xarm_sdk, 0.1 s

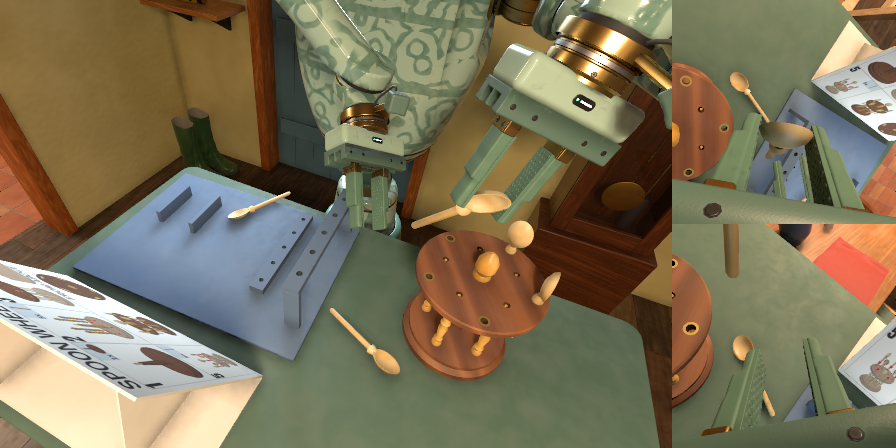R 465 133 234, 69 38 -62, 69 -60 40, 31. L 525 254 364, 29 -26 -92, 34 -87 35, 36. Camera 833 224 581, -68 -25 -69, -41 91 6
right.set_servo_cartesian([465.2, 132.6, 233.6, 147.1, -42.5, 72.3])
right.set_gripper_position(237)
left.set_servo_cartesian([525.2, 254.3, 363.5, 159.1, -9.8, 24.7])
left.set_gripper_position(279)

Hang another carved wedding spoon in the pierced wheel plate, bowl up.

right.set_servo_cartesian([469.5, 134.4, 178.3, 153.2, -36.4, 71.5])
left.set_servo_cartesian([517.2, 271.5, 350.8, 163.2, -18.4, 22.7])
left.set_gripper_position(202)
